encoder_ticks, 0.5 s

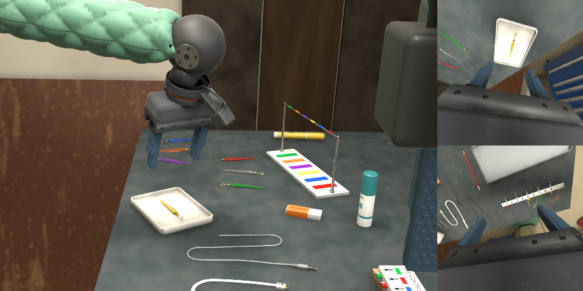R joints 101 19 -85 103 102 -96 85, 671 116 320, 0 0 -100, 0 -100 0, 110. L joints 79 102 -86 112 76 -96 -44, 458 788 114, -19 26 -95, -82 -58 1, 70. Torso joints 624. Camera 581 -64 457, -5 93 -35, 100 7 2
3200,2261,1086,3216,3211,953,3017,110,2950,3208,1067,3324,2913,951,1542,70,624

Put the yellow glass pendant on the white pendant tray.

done
